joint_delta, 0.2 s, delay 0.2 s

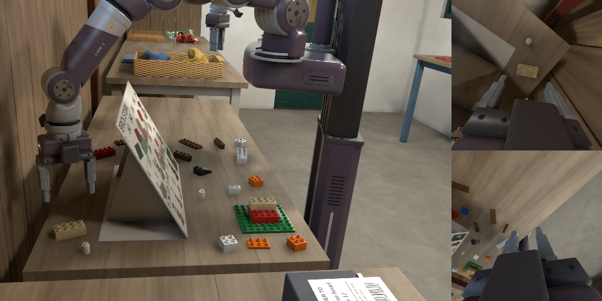R joints 38 -5 40 112 0 32 -19, 285 -361 323, 1 0 -100, -33 -94 0, 37. L joints 37 71 12 58 0 39 92, 467 493 109, -1 0 -100, 78 63 -1, 80. Torso joints 805. Base. Camera 70 1263 525, 9 -93 -35, -99 -12 7

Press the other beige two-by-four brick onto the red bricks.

R500500500500499500501500 L499597490427497480507500 B500500500
